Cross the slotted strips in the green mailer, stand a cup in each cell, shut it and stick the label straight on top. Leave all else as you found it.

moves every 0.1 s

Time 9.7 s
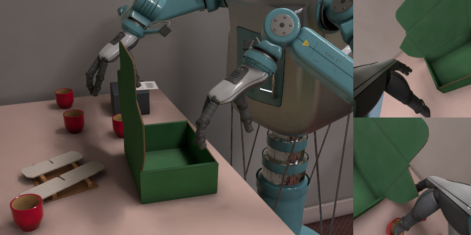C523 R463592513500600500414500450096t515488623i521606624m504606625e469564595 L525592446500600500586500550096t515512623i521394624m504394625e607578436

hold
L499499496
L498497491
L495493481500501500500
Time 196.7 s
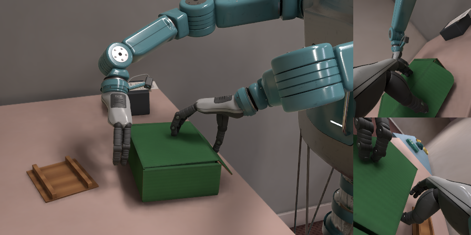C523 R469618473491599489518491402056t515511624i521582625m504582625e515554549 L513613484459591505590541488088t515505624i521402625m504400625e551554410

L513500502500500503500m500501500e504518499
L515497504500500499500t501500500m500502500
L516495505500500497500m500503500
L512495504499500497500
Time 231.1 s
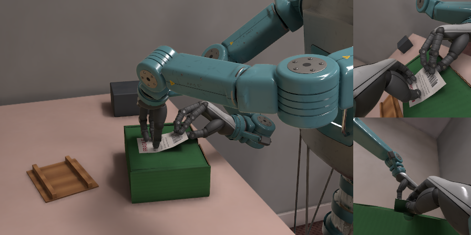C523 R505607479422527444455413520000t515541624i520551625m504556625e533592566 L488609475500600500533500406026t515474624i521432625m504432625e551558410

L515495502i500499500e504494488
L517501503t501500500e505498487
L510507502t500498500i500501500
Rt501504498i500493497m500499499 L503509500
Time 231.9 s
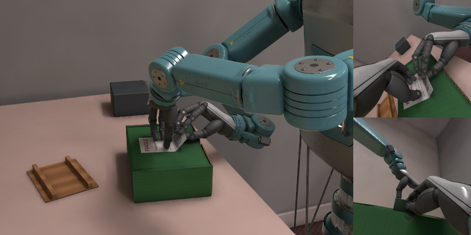C523 R505608479422528444455413520000t514540624i521551625m504556624e533592566 L494610476500600500533500406027t515475624i521432625m504432625e552557406

Rt502512496i500491496m500498499 Lt500497500m500500501
Rt502513495i499489495
Rt501510497i499492497
R501497500t500503499i499498499m500501500
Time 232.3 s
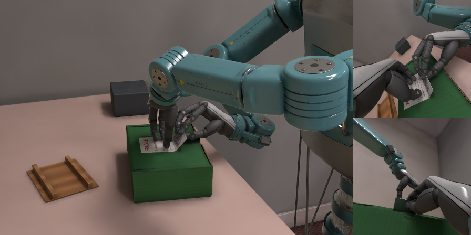C523 R505608479422527444455413520000t514540624i521551625m504555623e533592566 L494610476500600500533500406025t515473624i521433625m504433626e552557406

R502496500t500499500i500501500
R504496501t500498500i500502500m500502501
R507497501t501499500i500503500m500503501
R510499502t502500499i500503500m500504500
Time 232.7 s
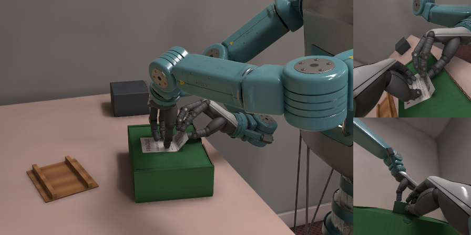C523 R506606479422527444455413520007t512533625i521553625m504557624e533592566 L494610476500600500533500406024t516473625i521433625m504434625e552557406

R512499502t503498499i500507500m500506500 Lt499500500
R513500502t504499499i500508500m500505501e508507504
R515500503t505500499i500507500m500502501e512510505 Lt498501500m500498501
R522499504t506502499e515513506
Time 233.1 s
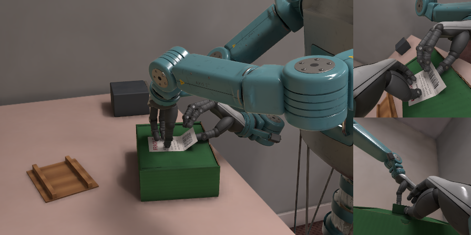C523 R512606480421527444456413520019t513528625i521561625m504562625e536594567 L494610477500600500533500406024t517472624i521433625m504434625e553557406

R528497505e518515507 L499503499t497501500m500497501
R529496508t505505498m500501500e520515511 L500500499t497501500
R525494513e520512516 L502496499t497502500
R513493523t503506499e512501525 L510495501m500498501
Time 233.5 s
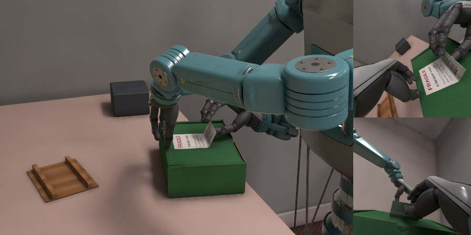C523 R522604484422527444455413520016t518531623i521562625m504563625e544600572 L495609476500600500533500406026t514474624i521433625m504431626e553556405

R502494530e504491530 L517497503t500501500m500500499
R497496525t499503500e500489524 L514504503t501500500m500501499
R498498513t498501500 L506509502
R499500505 L501508500
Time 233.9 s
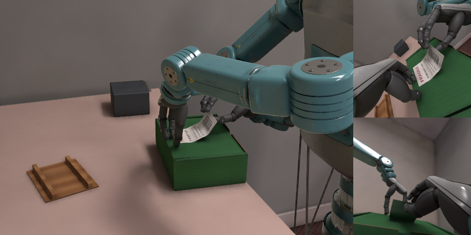C523 R522602493422527444455413520014t518533623i521562625m504563625e545597581 L499610477500600500533500406027t515474624i521433625m504432625e554556402

R499500501t497499501 L501504499
L501500499
Rt496499500 L503496500t501500500
Rt497500500 L511495501
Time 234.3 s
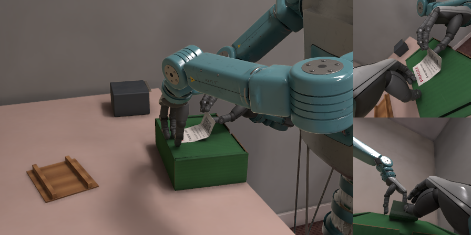C523 R521602493422527444455413520015t515532624i521562625m504563625e545597581 L501609477500600500533500406026t515474624i521432625m504432625e554556402

Rt497499500 L517498503
L514504502
L507508501
L502507501
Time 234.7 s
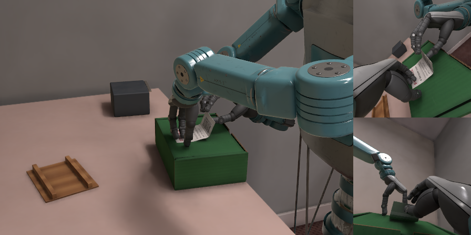C523 R521602493422527444455413520016t514531624i521562625m504563625e545597581 L505610478499600500533500406026t515474624i521433625m504433625e556556399

Rt500500501 L501504500
L501498500m500500501
Rt501500500 L501493500
L500492500
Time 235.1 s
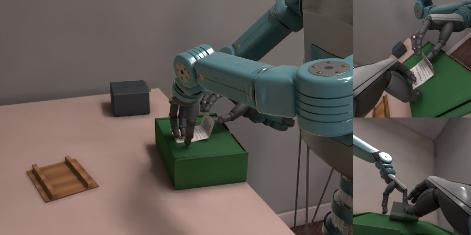C523 R521602493422527444455413520016t514531625i521562625m504563625e545597581 L505608478500600500533500406026t515474624i521433625m504433626e556556399

hold
hold
hold
R500501500t501500499 L502500505
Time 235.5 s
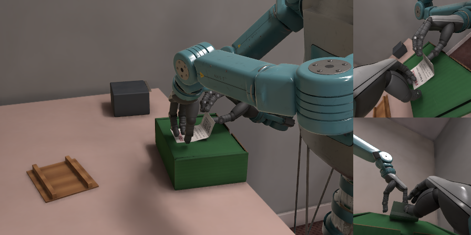C523 R521602493422527444455413520016t514531624i521562625m504563625e545597581 L505608478500600500533500406026t515474624i521433625m504433626e556555399

L504499511500499500500
R500502501t502499500 L507499517500497500500e496494506
R500502501 L509499520500496500500
R500503501 L510499520500497500500
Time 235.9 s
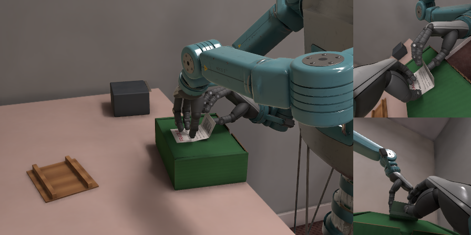C523 R521602493422527444455413520017t515531624i521562625m504563625e545597582 L508607484500600500536500407026t515474624i521433625m504433626e554554401

R500503500 L508500518500497500500
L504504511
R500501500 L501507504
R500501500 L500508500
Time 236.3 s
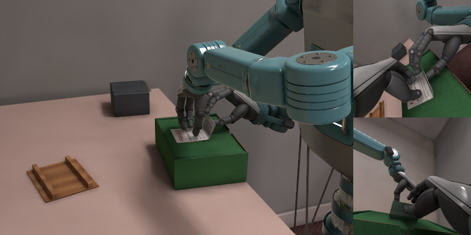C523 R521603493422527444455413520017t516531624i521562625m504563625e545597582 L510609489500600500539500408026t515474624i521433625m504433626e553554404

L500506499
R499500499t500500501 L499503499
R498500498 L498503498
R493500496t500501500 L493503495t499500500
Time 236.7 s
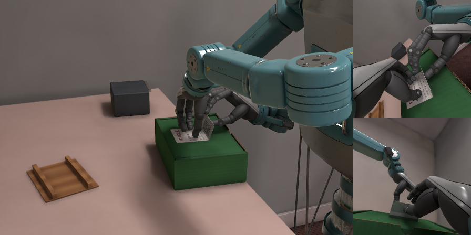C523 R521603493422527444455413520017t515531625i521562625m504563625e545597581 L510610489500600500539500408026t516474624i521433625m504433625e553555404

R489501493 L488502492
R487501491 L484502490
R486501490 L484502489
R485501490 L484502488
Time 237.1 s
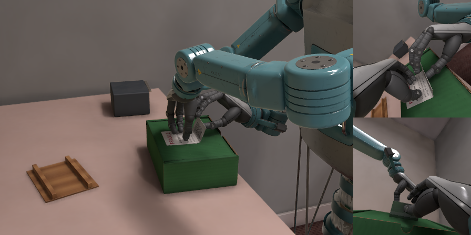C523 R515604489422527444455413520016t515531625i521562625m504563625e543597579 L504610485500600500539500408026t516474624i521433625m504433625e553556405

R485501490e492498491 L483502488
R485501490t499500500e492497491 L483502489
R485501490 L483502489m500499499
R486501491 L483502488
